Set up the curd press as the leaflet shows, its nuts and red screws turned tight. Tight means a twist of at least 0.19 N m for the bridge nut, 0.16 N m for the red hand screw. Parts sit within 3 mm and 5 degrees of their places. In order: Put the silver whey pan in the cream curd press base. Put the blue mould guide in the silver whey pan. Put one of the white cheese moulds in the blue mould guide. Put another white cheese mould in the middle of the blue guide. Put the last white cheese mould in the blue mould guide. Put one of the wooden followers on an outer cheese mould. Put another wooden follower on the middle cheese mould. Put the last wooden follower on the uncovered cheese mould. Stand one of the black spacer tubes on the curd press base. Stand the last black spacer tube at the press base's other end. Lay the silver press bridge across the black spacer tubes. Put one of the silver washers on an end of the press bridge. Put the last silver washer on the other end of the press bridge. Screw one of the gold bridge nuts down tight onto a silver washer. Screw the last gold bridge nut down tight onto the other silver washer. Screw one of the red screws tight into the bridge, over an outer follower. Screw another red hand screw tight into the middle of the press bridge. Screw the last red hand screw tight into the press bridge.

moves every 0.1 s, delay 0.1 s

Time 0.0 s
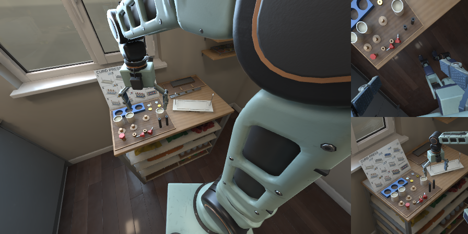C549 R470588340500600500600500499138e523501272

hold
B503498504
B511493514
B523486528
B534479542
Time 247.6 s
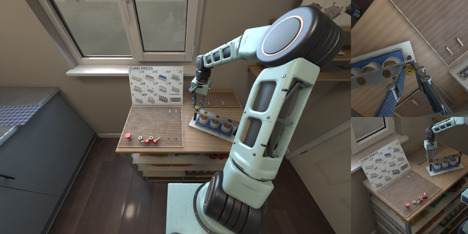C549 R534631387501600501412500548025e556520311

R500500500500546501500
R500500500500555500500
R500500500500555500500
R500501500500554500500
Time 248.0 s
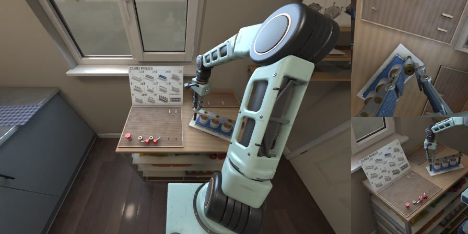C549 R534631387500600501459499591025e551519311

R500501500500554500500
R500501499500555500500
R500501499501555500500
R500501499500555500500
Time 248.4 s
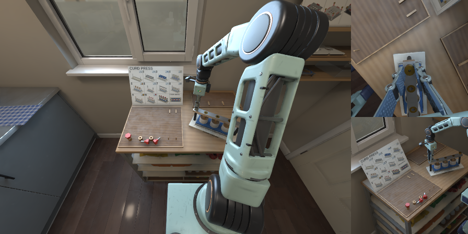C549 R534631387500600501539499592025e545518311

R500501499500554500500e491499500
R500501499500554500500
R500501499500555501500
R500501499500554501500
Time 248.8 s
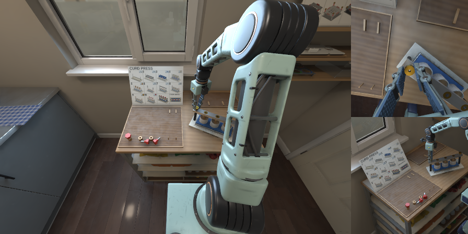C549 R534631387501600502594499534025e540517311

R500501499500555501500
R500501499500554501500
R500501499500555501500
R500501499500555500500
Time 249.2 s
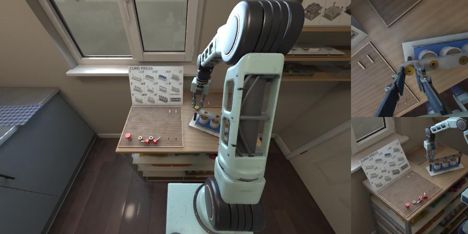C549 R534631387500600502589501454025e534516311

R500501499500554500500
R500501499500555501500
R500501499500555501500
R500501499500554500500
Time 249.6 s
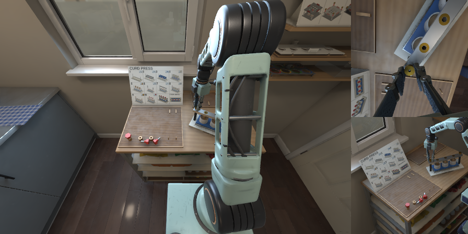C549 R535631387500600501527501404025e529517311

R499501499500554500500
R500501499500554500500
R500501499500555500500
R500501499500554500500
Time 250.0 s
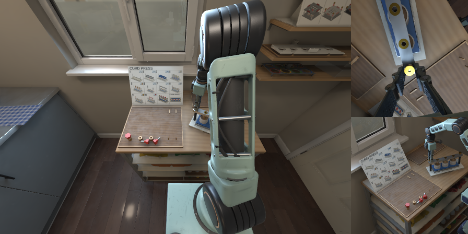C549 R534631387500600501440501420025e521518311

R500501499500551500510
R500501500500532500509
hold
hold
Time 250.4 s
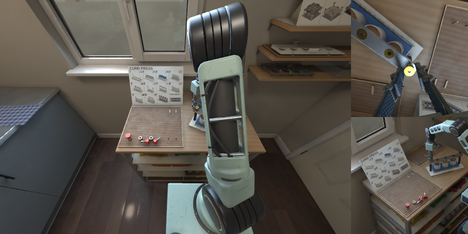C549 R534631387500600501409501458034e517519311

R500499500500496500500
R500500500500477500500
R500500500500456499500
R500500500500447499500
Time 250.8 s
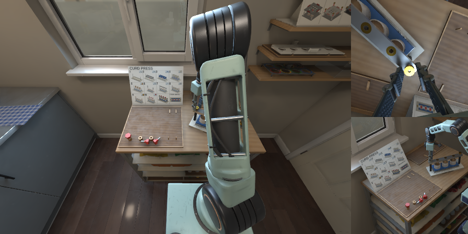C549 R534631387500600501421501438034e518519311

R500499500500445500500
R500500500500446500500
R500500500499446500500
R499500500499446500500
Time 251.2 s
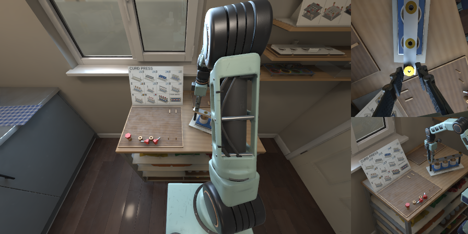C549 R534631387501600501491502400034e524517311

R500500501500445500500
R500500500500445500500
R500500500500445500500
R500500500500445499500
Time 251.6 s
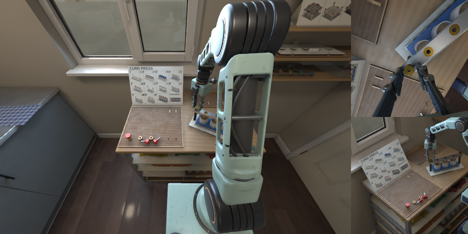C549 R534631387500600501567501426034e530517311

R500500500500446499500
R500500500499445500500
R500500500499446500500
R500500500500445500500
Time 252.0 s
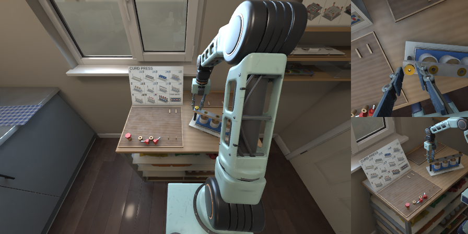C549 R534631387500600501600500498034e536517311

R500500500500445499500
R500500500500446499500
R500500500499446500500
R500500500499445500500
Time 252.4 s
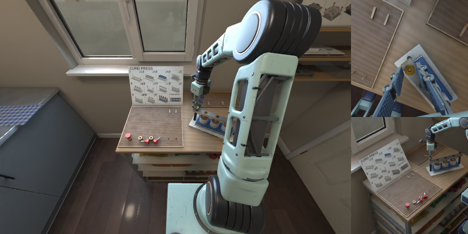C549 R534631387501600501569499573034e541517311

R500500500500446500500
R500500500500445500500
R500500500500445499500
R500500500500446499500
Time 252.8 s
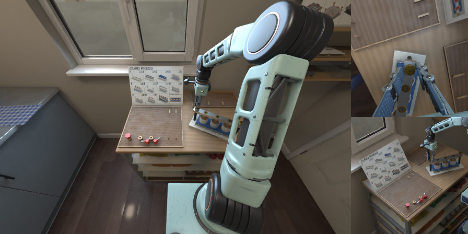C549 R535631387500600501493499600034e547518311

R499500500500446500500
R500500500500445500500
R501500500500450499500
R500500500500468499500
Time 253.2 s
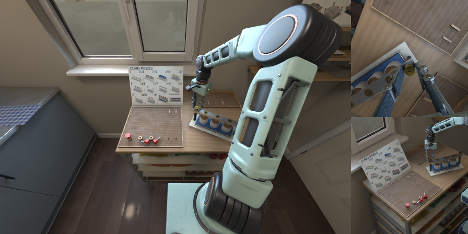C549 R534631387500600502423499564034e553520311

R500500500500489500500
hold
hold
R499500500500500500482
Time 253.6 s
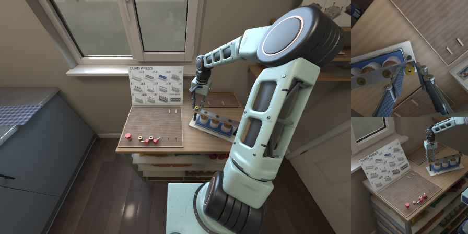C549 R535631387501600502412500548034e556520311

hold
hold
hold
hold
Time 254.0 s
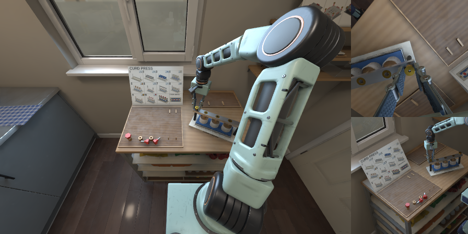C549 R534631387501600502412500548025e556520311

hold
R500500500500522501500
R500500500500544501500
R500500500500552500500
R500500500500551500500
